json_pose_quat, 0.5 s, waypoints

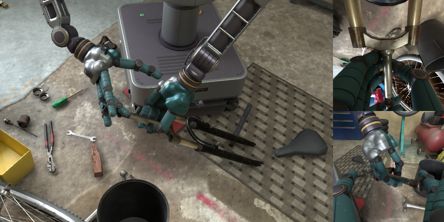R 467 -267 420, 63 71 -31, 75 -66 1, 198, tips 0 -116 232, 37 164 207, 0 110 236, -37 164 207. L 542 -233 303, 8 -51 -85, 99 -2 10, 0, tips 0 12 231, 37 -6 235, 0 -11 235, -37 -3 233. Camera 1372 -420 1402, -62 18 -76, 20 98 7
{"right": {"position": [0.467, -0.267, 0.420], "rotation": [0.238, -0.737, -0.336, -0.536], "gripper": 0.198, "thumb": [0.000, -0.116, 0.232], "index": [0.037, 0.164, 0.207], "middle": [0.000, 0.110, 0.236], "ring": [-0.037, 0.164, 0.207]}, "left": {"position": [0.542, -0.233, 0.303], "rotation": [0.222, 0.698, 0.664, -0.154], "gripper": 0.000, "thumb": [0.000, 0.012, 0.231], "index": [0.037, -0.006, 0.235], "middle": [0.000, -0.011, 0.235], "ring": [-0.037, -0.003, 0.233]}}

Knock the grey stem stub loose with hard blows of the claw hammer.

{"right": {"position": [0.468, -0.293, 0.419], "rotation": [0.174, -0.755, -0.356, -0.523], "gripper": 0.201, "index": [0.037, 0.164, 0.206], "middle": [0.000, 0.156, 0.210], "ring": [-0.037, 0.155, 0.214]}, "left": {"position": [0.539, -0.219, 0.302], "rotation": [0.217, 0.703, 0.660, -0.151], "thumb": [0.000, -0.005, 0.223], "index": [0.037, 0.005, 0.230], "middle": [0.000, 0.000, 0.230], "ring": [-0.037, 0.002, 0.231]}}
